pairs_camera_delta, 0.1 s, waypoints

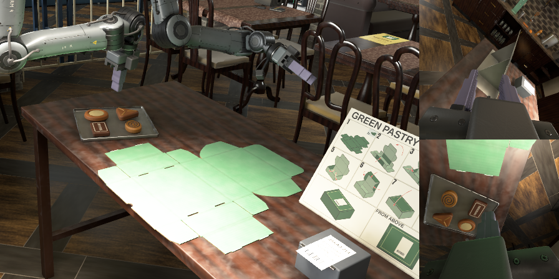R -279 -161 1563, -26 82 51, -52 32 -79, 0. L 306 -191 1599, 66 61 -44, -45 -14 -88, 39. Base. Camera 1545, 9 -90 -43

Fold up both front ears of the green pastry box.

R: position x=+0 y=+0 z=+1 rotation rx=+0.3 ry=-0.2 rz=+0.0 | L: position x=-1 y=+0 z=+0 rotation rx=+0.2 ry=-0.1 rz=-0.4 | base forward=+2 left=-2 turn_left=+7.0
